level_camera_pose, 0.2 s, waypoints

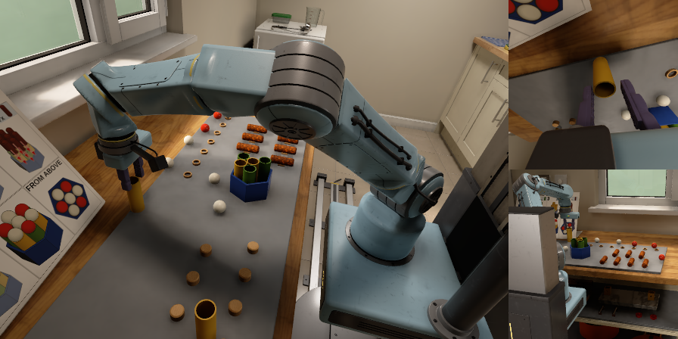R -228 398 473, 0 100 1, 24 -1 97, 37. Base. Camera 495, 5 59 81, 100 -8 0
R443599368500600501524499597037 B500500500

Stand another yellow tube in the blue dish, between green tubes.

R443599368500600501524499597028
